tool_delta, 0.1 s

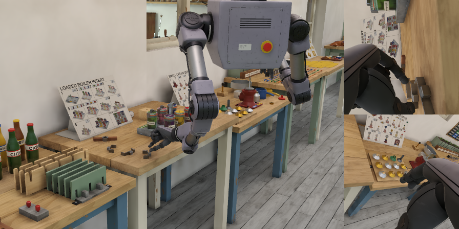R 526 392 2200, -1 100 6, -19 -6 98, 96, tips 15 -12 123, 26 105 124, 5 106 125, -16 106 122, -40 102 103. L -86 663 1765, -81 57 -10, 24 18 -96, 18, tips 15 -23 124, 22 -69 126, 5 -44 75, -11 -40 66, -27 -38 60. Base. Camera 709, 0 28 96, 100 -2 0

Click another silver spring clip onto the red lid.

Rt500500500 L505501503500500499499t500498500i499502500m500500500r500500500l500500500 B500500500
